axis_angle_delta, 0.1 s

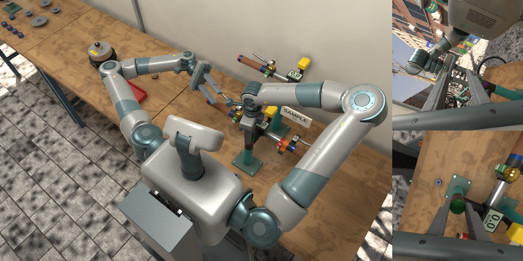R 392 20 228, 0 0 -100, 97 25 0, 35. L 411 200 337, -39 -92 3, -48 18 -86, 40. Base. Camera -214 -328 1279, 39 42 -82, 64 -77 -9

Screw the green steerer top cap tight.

right position: 0.0 -0.2 0.0; rotation: -0.02 -0.01 -1.00 33.0; gripper: 3.0
left position: 0.0 0.0 0.0; rotation: 0.97 -0.18 0.14 0.1
base: 0.0 0.0 0.0
